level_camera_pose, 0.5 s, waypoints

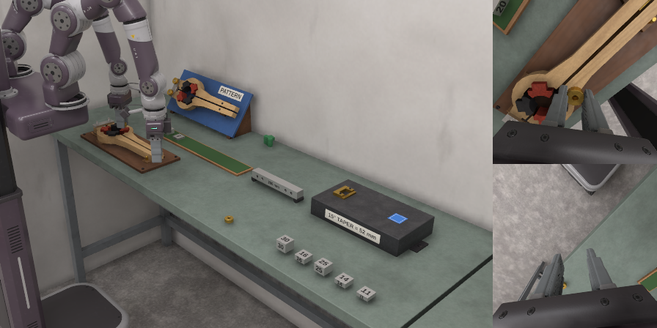R -267 768 1622, -1 100 0, -8 0 100, 38. L -464 854 2084, -1 100 -1, -23 -1 -97, 26. Base. Camera 961, 0 44 90, 100 0 0
R433692655499600500492500600038 L384714771499600499477499403026 B500500500

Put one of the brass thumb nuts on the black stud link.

R433692655500600500492500600038 L366714802499600499538500408016
